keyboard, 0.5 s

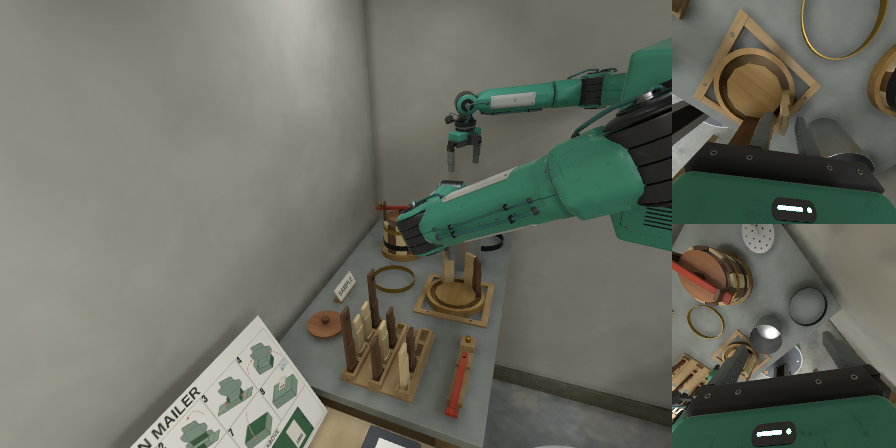R 408 428 1256, 1 100 1, 86 -1 50, 110. L 294 636 1008, -1 100 0, -6 0 100, 34. Base. Camera 770, -5 44 90, 99 11 0

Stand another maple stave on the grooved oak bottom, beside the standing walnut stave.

R> a1 L> a80 r58 s63 e33
